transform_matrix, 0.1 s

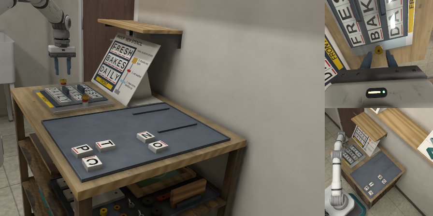R 542 536 93, 1 0 -100, -99 16 -1, 40. Base. Camera 72 -747 434, 61 71 -35, 78 -62 9
matrix: -0.159 -0.987 0.006 0.542 -0.987 0.159 -0.001 0.536 0.000 -0.006 -1.000 0.093; gripper: 0.040
base: 0.000 0.000 0.000

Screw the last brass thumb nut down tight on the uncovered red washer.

matrix: -0.159 -0.987 0.005 0.525 -0.987 0.159 -0.002 0.518 0.001 -0.005 -1.000 0.138
